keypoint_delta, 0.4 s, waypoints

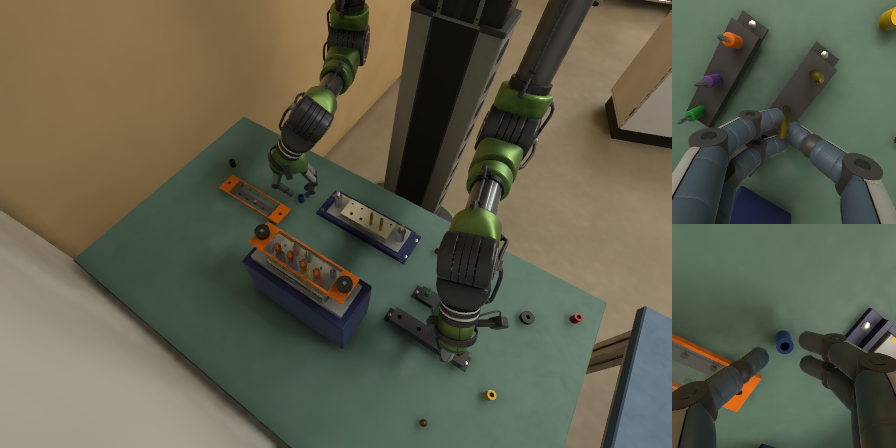R -109 718 550, 10 100 1, 99 -10 9, 25, tips 0 -22 145, 12 21 147, -12 20 146. L 190 689 172, 6 100 8, -8 8 -99, 0, tips 0 9 145, 12 -9 147, -12 -3 145. Base. Camera 763, -1 85 53, 100 2 0

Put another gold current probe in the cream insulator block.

R500500500t500500500i500500500m500500500 L484434531500500500502500500t500496498i500507497m500501500 B500500500
